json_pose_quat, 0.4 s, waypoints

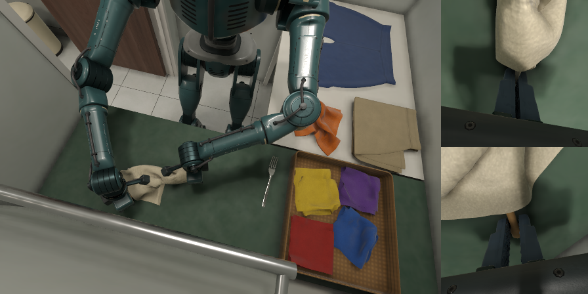R 608 -216 797, 13 -12 -98, 71 71 1, 13. L 474 5 799, -1 1 -100, -96 -26 1, 2. Base. Camera 638 89 1530, -36 -2 -93, -17 99 5
{"right": {"position": [0.608, -0.216, 0.797], "rotation": [0.084, 0.383, 0.920, -0.029], "gripper": 0.013}, "left": {"position": [0.474, 0.005, 0.799], "rotation": [0.001, -0.794, 0.607, 0.005], "gripper": 0.002}, "base": [0.000, 0.000, 0.000]}

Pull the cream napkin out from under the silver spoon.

{"right": {"position": [0.608, -0.217, 0.797], "gripper": 0.010}, "left": {"position": [0.469, 0.011, 0.806], "rotation": [0.001, -0.808, 0.589, 0.006], "gripper": 0.000}}
